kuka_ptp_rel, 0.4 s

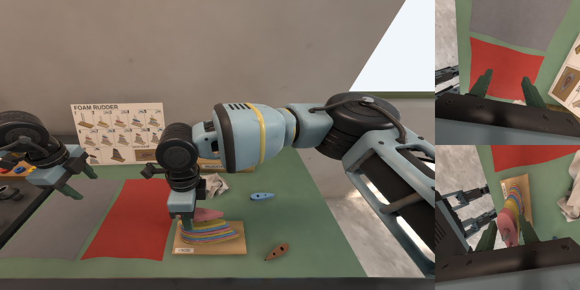R joints 114 2 -94 103 106 -83 9, 309 70 200, -20 0 -98, 98 1 -20, 44. L joints 134 77 -117 117 -87 84 -52, 398 402 195, 1 -1 -100, 100 0 1, 59. Torso joints 463. Base. Head 0 43. Camera 159 0 586, 73 0 -68, 0 -100 0

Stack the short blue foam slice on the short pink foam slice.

R: PTP_REL {A1 -0.07, A2 -0.01, A3 -0.03, A4 -0.01, A5 -0.03, A6 0.02, A7 -0.01}
R: GRIP(53.7)
L: PTP_REL {A1 -0.06, A2 -0.01, A3 -0.04, A4 -0.01, A5 -0.03, A6 -0.05, A7 0.00}
